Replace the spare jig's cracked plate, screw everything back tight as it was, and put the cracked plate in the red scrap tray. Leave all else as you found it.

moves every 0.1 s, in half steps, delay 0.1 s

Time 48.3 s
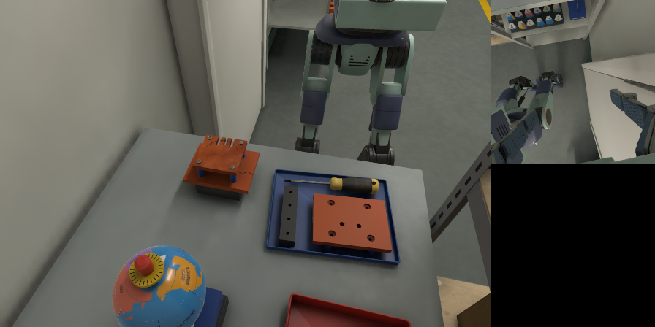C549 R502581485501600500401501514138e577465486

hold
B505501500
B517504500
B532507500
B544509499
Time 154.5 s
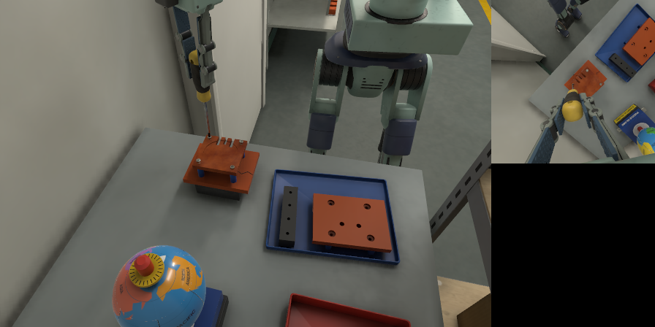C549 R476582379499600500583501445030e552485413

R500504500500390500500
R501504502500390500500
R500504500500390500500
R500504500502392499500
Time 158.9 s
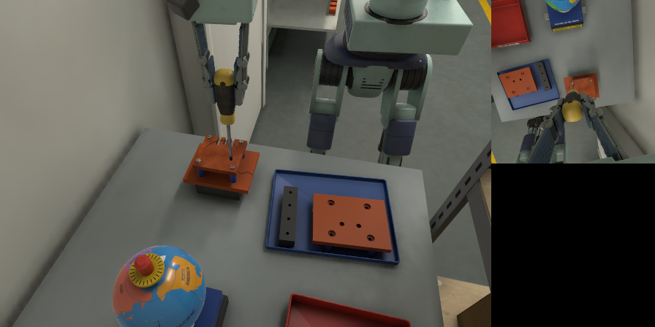C549 R489579357500600500403500524030e545485421

R500508500500512500500e494502502
hold
hold
hold
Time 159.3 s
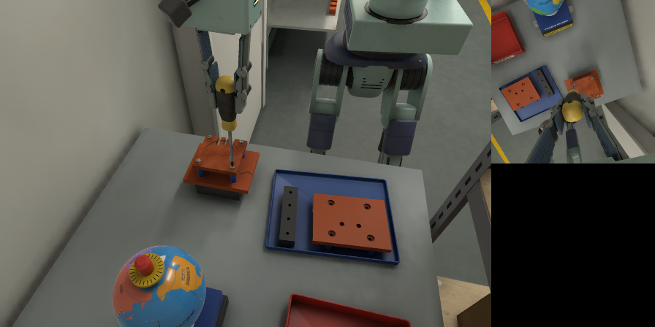C549 R489581357500600500405500532030e544485421

hold
hold
R500502503
R500506503
R500510503
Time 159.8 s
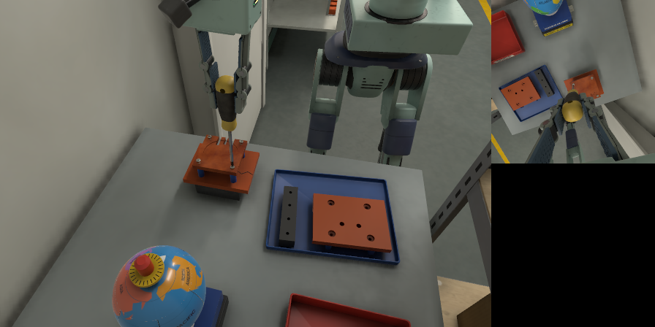C549 R489581358500600500405500532030e544485421

R498512501500494500500
R498508501500458500500
R500504500500416500500
R500504500501398502500
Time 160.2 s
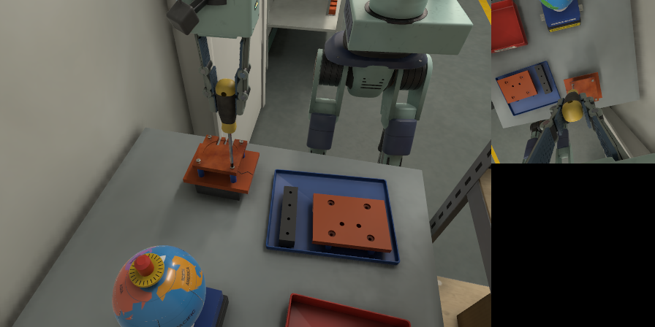C549 R489582358500600500400500501030e543486422

R500504500501396502500
R500504500500394500500
R498504501500394500500
R500504500500396500500
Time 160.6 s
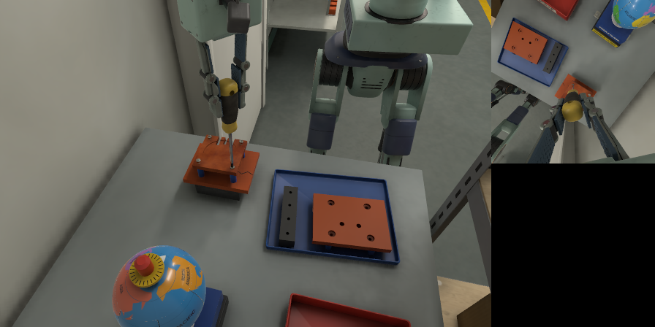C549 R489582358500600500429500430030e539487426

R500504500503394500500
R500504500503394500500e474514518
R500504500502396499500
R498504501502394499500
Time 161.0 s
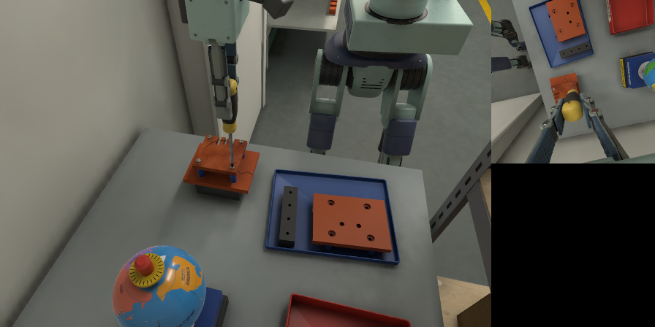C549 R489582358499600500501500400030e534489429

R500504500502396499500
R500504500502394499500
R501502502500404500500
R501496502
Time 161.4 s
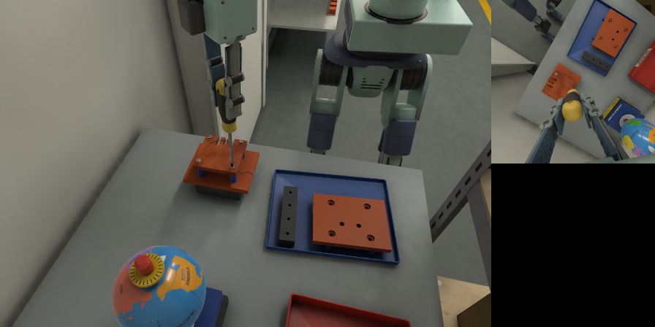C549 R489582357500600499571500429030e530491433

R500488500502502499500
R500488500502554499500
R501494502500590500500
R501498502500604500500
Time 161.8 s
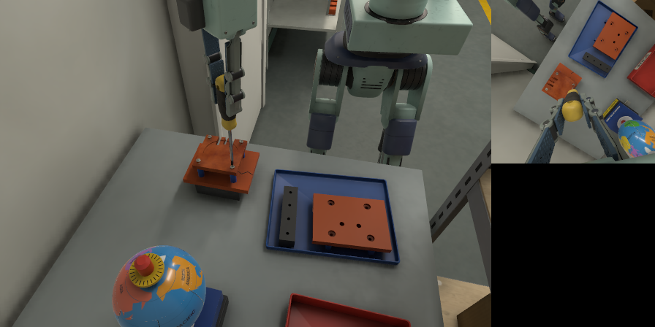C549 R489581358500600500545500410030e532490431

R500500500500610500500
R500500500498610501500
R501498502498608501500
R501498502499610498500e514494489
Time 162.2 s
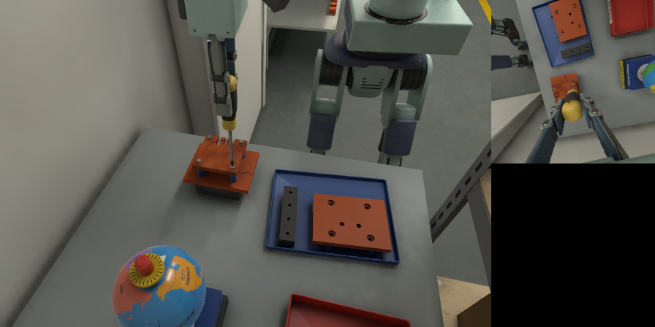C549 R489581358499600500463500407030e538487427

R502500499499610498500
R500500500500608500500
R502498499500610500500
R502498499499610498500
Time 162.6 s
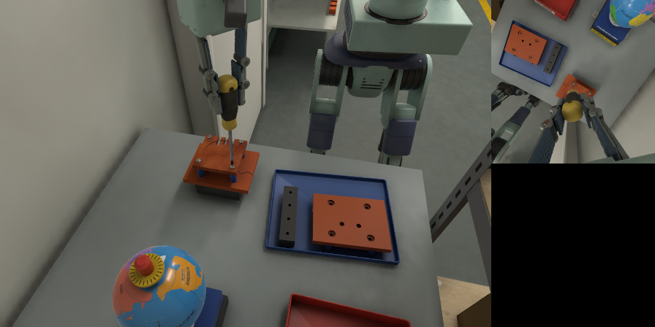C549 R489581358500600500406500465030e541486424

R500500500497610500500
R500500500498606501500
R502500499500610500500
R500500497499608498500
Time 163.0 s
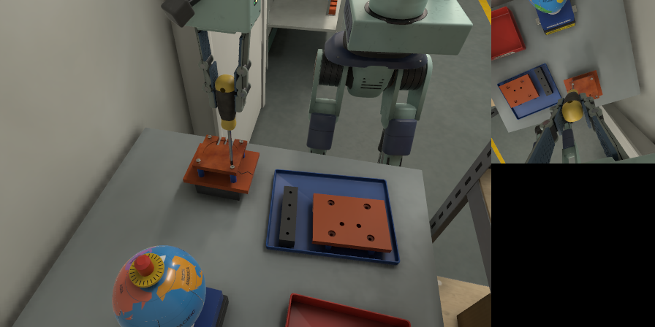C549 R489581358500600500411500546030e546485420

R499500498499610498500
R500498500499612498500
R502498499500612500500e513500487
R500500497498608501500
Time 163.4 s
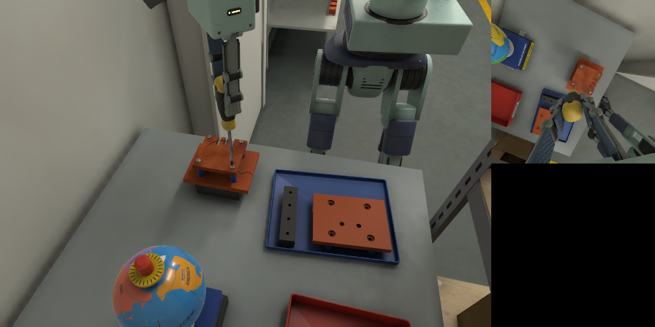C549 R489581357500600500476500597030e549485417

R499500498498608501500
R500500500499608498500
R500500500499610498500
R498500501500608500500
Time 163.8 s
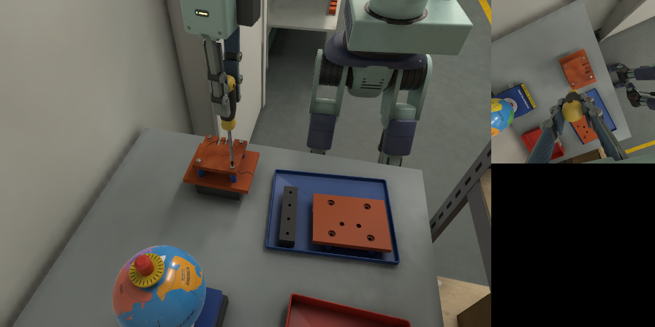C549 R489581357500600500555500584030e552485413

R498498501500610500500
R500500500500612500500
R500500500500608500500
R500500500498608501500
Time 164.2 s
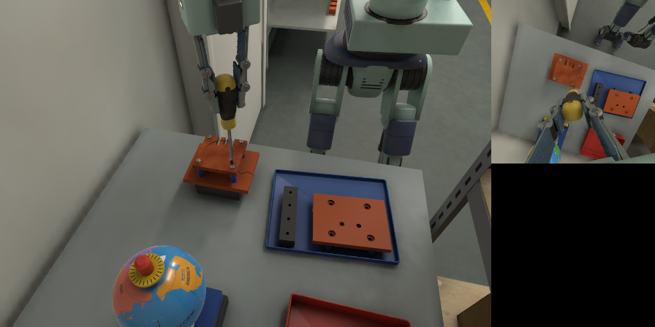C549 R489581357500600500599500514030e556486409

R500500500498608501500
R498500501499608498500e510504487
R498500501499600498500
R498500501500564500500
